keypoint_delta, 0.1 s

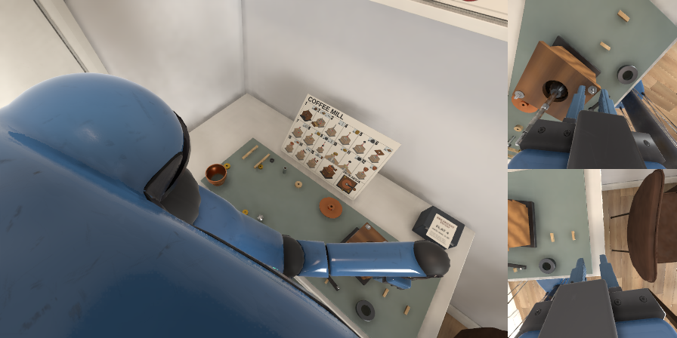R 524 710 -94, 16 97 20, 79 0 -61, 28. L 391 737 93, 1 100 0, -38 1 -92, 28. Base. Camera 882, 0 84 54, 100 0 0

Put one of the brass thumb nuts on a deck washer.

R500500500 L494460501514500498514499498 B500500500
